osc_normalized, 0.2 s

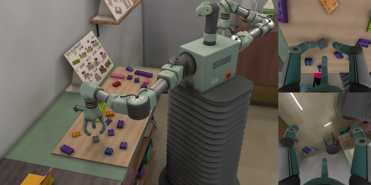R 261 -428 239, 0 0 -100, 37 93 0, 142, tips 0 -82 147, 71 41 147, -71 41 147. L 182 633 69, 0 0 -100, 90 -43 0, 49, tips 0 32 146, 29 -16 147, -29 -17 147. Base. Camera -964 1225 1056, 68 -52 -52, -62 -78 -3

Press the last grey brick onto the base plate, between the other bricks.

[0.000, 0.000, 0.000, 0.000, 0.000, 0.000, -1.00, 0.000, 0.000, 0.000, 0.000, 0.000, 0.000, 0.000, 0.000, 0.000, 0.000, 0.000, 0.000, 0.000, 0.000, 0.000, 0.30, 0.000, 0.000, 0.000, 0.000, 0.000, 0.000, 0.000, 0.000, 0.000, 0.000, 0.000, 0.000]
